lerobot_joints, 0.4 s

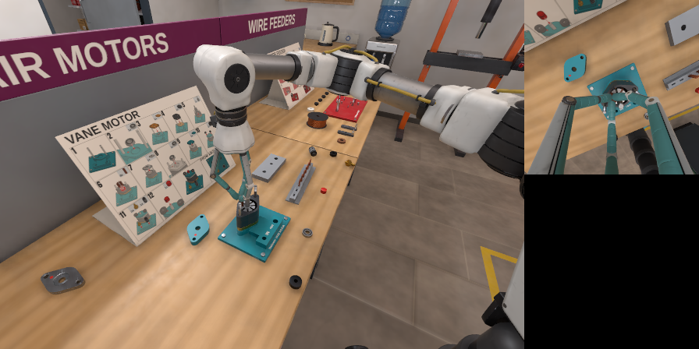R joints 97 56 -85 93 -88 100 28, 533 -275 967, -5 -2 -100, -99 -16 5, 0, tips 0 -5 199, 6 4 199, -6 4 199. Torso joints 311. Base. Camera 463 168 1377, 3 -79 -61, -100 -6 4
{"j1.pos": 96.7, "j2.pos": 56.0, "j3.pos": -84.9, "j4.pos": 92.8, "j5.pos": -87.7, "j6.pos": 100.3, "j7.pos": 27.9, "grip.pos": 0, "thumb_x.pos": 0.0, "thumb_y.pos": -5.3, "thumb_z.pos": 198.7, "index_x.pos": 6.3, "index_y.pos": 3.7, "index_z.pos": 199.0, "middle_x.pos": -5.9, "middle_y.pos": 3.8, "middle_z.pos": 198.8, "t1.pos": 310.5, "forward.pos": 0.0, "left.pos": 0.0, "turn_left.pos": 0.0}

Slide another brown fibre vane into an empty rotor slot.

{"j1.pos": 95.1, "j2.pos": 56.2, "j3.pos": -85.3, "j4.pos": 93.2, "j5.pos": -88.6, "j6.pos": 98.6, "j7.pos": 28.0, "grip.pos": 0, "thumb_x.pos": 0.0, "thumb_y.pos": -2.2, "thumb_z.pos": 197.7, "index_x.pos": 0.0, "index_y.pos": 0.1, "index_z.pos": 196.1, "middle_x.pos": 0.3, "middle_y.pos": 0.0, "middle_z.pos": 196.0, "t1.pos": 310.5, "forward.pos": 0.0, "left.pos": -0.1, "turn_left.pos": 0.0}
